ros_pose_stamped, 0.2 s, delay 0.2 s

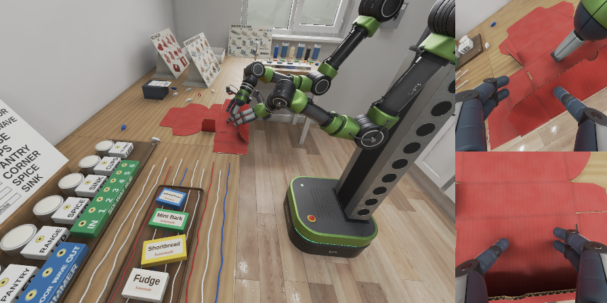R 683 -25 24, 46 -7 -89, 1 -100 9, 71, tips 0 -45 145, 12 43 147, -12 43 147. L 627 110 67, 76 -14 -63, -47 -78 -41, 71, tips 0 46 145, 12 -43 147, -12 -43 147. Base. Camera 636 887 506, 4 -79 -62, -100 -8 4
right_pose: {position: {x: 0.6826, y: -0.0253, z: 0.0236}, orientation: {x: 0.971, y: 0.017, z: 0.235, w: 0.042}}
right_gripper: {position: 0.0709}
right_thumb: {thumb_x: 0.0000, thumb_y: -0.0451, thumb_z: 0.1453}
right_index: {index_x: 0.0115, index_y: 0.0429, index_z: 0.1466}
right_middle: {middle_x: -0.0115, middle_y: 0.0429, middle_z: 0.1466}
left_pose: {position: {x: 0.6267, y: 0.1103, z: 0.0669}, orientation: {x: -0.844, y: 0.322, z: -0.422, w: 0.081}}
left_gripper: {position: 0.0715}
left_thumb: {thumb_x: 0.0000, thumb_y: 0.0455, thumb_z: 0.1451}
left_index: {index_x: 0.0115, index_y: -0.0430, index_z: 0.1469}
left_middle: {middle_x: -0.0115, middle_y: -0.0430, middle_z: 0.1469}
base: {forward: 0.0000, left: 0.0000, turn_left: 0.000}

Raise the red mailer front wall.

right_pose: {position: {x: 0.6803, y: -0.0261, z: 0.0109}, orientation: {x: 0.972, y: 0.020, z: 0.228, w: 0.059}}
right_gripper: {position: 0.0741}
right_thumb: {thumb_x: 0.0000, thumb_y: -0.0483, thumb_z: 0.1463}
right_index: {index_x: 0.0115, index_y: 0.0428, index_z: 0.1459}
right_middle: {middle_x: -0.0115, middle_y: 0.0428, middle_z: 0.1459}
left_pose: {position: {x: 0.6447, y: 0.1121, z: 0.0487}, orientation: {x: -0.850, y: 0.322, z: -0.409, w: 0.080}}
left_gripper: {position: 0.0652}
left_thumb: {thumb_x: 0.0000, thumb_y: 0.0396, thumb_z: 0.1452}
left_index: {index_x: 0.0115, index_y: -0.0433, index_z: 0.1469}
left_middle: {middle_x: -0.0115, middle_y: -0.0433, middle_z: 0.1469}
base: {forward: 0.0001, left: 0.0001, turn_left: 0.000}
